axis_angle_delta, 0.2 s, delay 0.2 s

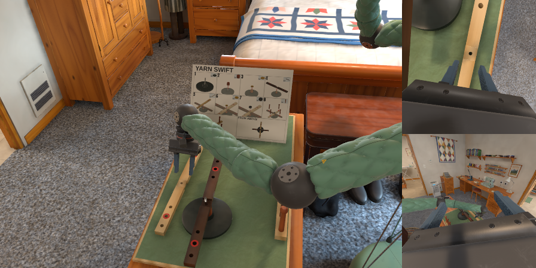R 595 -44 667, 37 93 -7, 90 -33 28, 110. L 926 406 60, -10 40 -91, 97 23 0, 46. Camera 365 1142 964, 42 -66 -62, -86 -50 -6

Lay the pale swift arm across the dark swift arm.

right position: 0.0 0.0 0.0; rotation: 0.47 -0.88 -0.04 0.1
left position: -0.2 0.4 -2.3; rotation: -0.56 -0.83 0.03 0.2
